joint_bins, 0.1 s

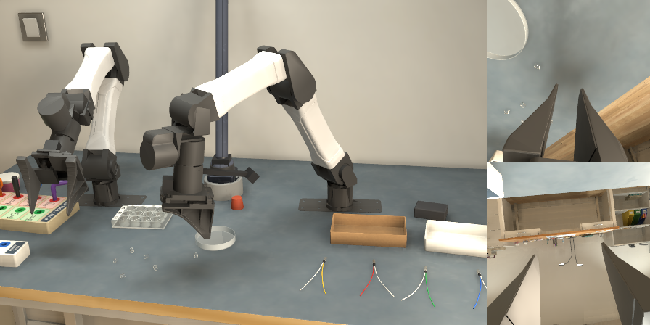R joints 1 -38 148 10 89 -4, 356 -296 121, 86 3 -51, -7 100 -6, 75. L joints 43 30 74 67 88 -27, 363 37 85, 9 -12 -99, 94 34 4, 26. Camera 1435 312 669, -91 -16 -37, -15 99 -5

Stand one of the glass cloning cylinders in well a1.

128 128 128 128 128 128 255 138 136 120 131 138 106 88
